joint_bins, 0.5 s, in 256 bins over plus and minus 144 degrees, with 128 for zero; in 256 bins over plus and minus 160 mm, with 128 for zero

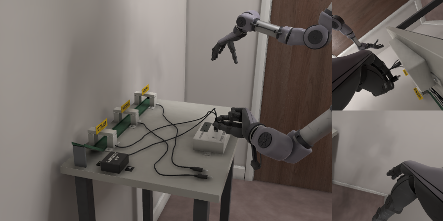R joints 17 -8 85 -8 -65 1, 584 -216 134, 0 0 -100, 100 0 0, 96, tips 15 -12 123, 26 105 124, 5 106 125, -16 106 122, -40 102 103. L joints -35 26 73 -17 60 -57, 292 390 93, 99 11 -5, -11 99 -2, 6, tips 15 -36 124, 21 -58 126, 5 -55 125, -12 -42 56, -28 -40 52. Torso joints 636. Base. Camera -185 1342 556, 54 -76 -37, -81 -58 0

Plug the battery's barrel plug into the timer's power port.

128 128 128 128 128 128 255 128 128 128 128 128 128 128 128 128 128 128 128 128 128 128 131 126 122 126 131 128 0 128 128 128 128 128 128 128 128 128 128 128 128 128 128 128 128 128 128 128
